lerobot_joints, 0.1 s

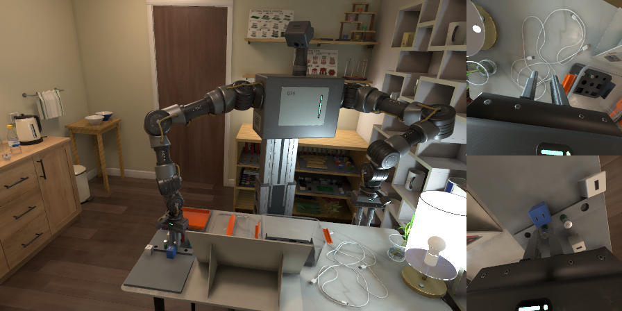R joints 55 72 -124 92 -22 -12 -41, 251 -562 62, 0 0 -100, -55 -84 0, 17. L joints 87 23 -118 111 -60 -17 -17, 448 158 233, 8 -5 -100, -23 -97 3, 26. Torso joints 922. Base. Camera 1248 -516 838, -92 18 -36, 18 98 3
{"right_j1.pos": 55.1, "right_j2.pos": 72.2, "right_j3.pos": -124.3, "right_j4.pos": 91.6, "right_j5.pos": -22.4, "right_j6.pos": -11.5, "right_j7.pos": -41.4, "right_grip.pos": 16, "left_j1.pos": 87.0, "left_j2.pos": 22.6, "left_j3.pos": -118.3, "left_j4.pos": 111.4, "left_j5.pos": -60.0, "left_j6.pos": -17.4, "left_j7.pos": -17.5, "left_grip.pos": 24, "t1.pos": 922.4, "forward.pos": 0.0, "left.pos": 0.0, "turn_left.pos": 0.0}

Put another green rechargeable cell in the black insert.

{"right_j1.pos": 55.1, "right_j2.pos": 72.2, "right_j3.pos": -124.3, "right_j4.pos": 91.6, "right_j5.pos": -22.4, "right_j6.pos": -11.5, "right_j7.pos": -41.4, "right_grip.pos": 0, "left_j1.pos": 87.0, "left_j2.pos": 22.6, "left_j3.pos": -118.3, "left_j4.pos": 111.4, "left_j5.pos": -60.0, "left_j6.pos": -17.4, "left_j7.pos": -17.5, "left_grip.pos": 24, "t1.pos": 922.5, "forward.pos": 0.0, "left.pos": 0.0, "turn_left.pos": 0.0}
